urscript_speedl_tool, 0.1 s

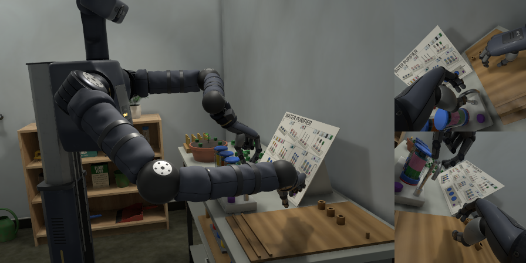R 250 415 975, 17 91 38, 36 -42 83, 29, tips 15 25 124, 23 69 125, 6 69 125, -10 40 66, -21 39 59. L 149 320 1078, 0 100 0, -97 0 -23, 15, tips 15 -32 124, 24 -62 126, 7 -62 125, -10 -40 65, -21 -39 58. Base. Camera 502, -1 20 98, 100 5 0

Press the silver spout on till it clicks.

speedl(in_tool([0.000, 0.000, 0.000, 0.00, 0.00, 0.00]), a=5) # right
rq_move(178) # right
set_thumb([0.000, 0.000, 0.000]) # right
set_index([0.000, 0.000, 0.000]) # right
set_middle([0.000, 0.000, 0.000]) # right
set_ring([0.000, 0.000, 0.000]) # right
set_little([0.000, 0.000, 0.000]) # right
speedl(in_tool([0.003, -0.002, 0.020, 0.00, 0.00, 0.00]), a=5) # left
rq_move(214) # left
set_thumb([0.000, 0.000, 0.000]) # left
set_index([0.000, 0.000, 0.000]) # left
set_middle([0.000, 0.000, 0.000]) # left
set_ring([0.000, 0.000, 0.000]) # left
set_little([0.000, 0.000, 0.000]) # left
set_base([0.000, 0.000, 0.00])
